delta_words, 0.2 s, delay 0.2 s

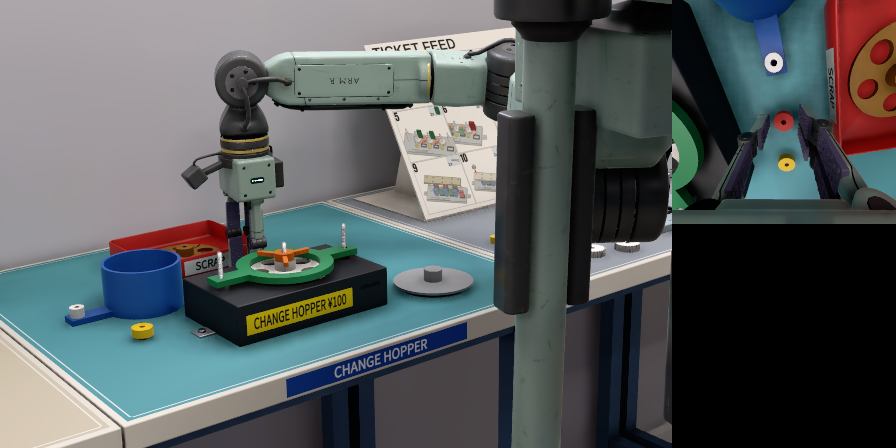R -129 452 1405, 0 100 0, -40 0 92, 37. Base. Camera 479, -1 28 96, 100 3 0

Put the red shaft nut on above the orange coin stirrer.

R down 6 tipaway 0 close 37
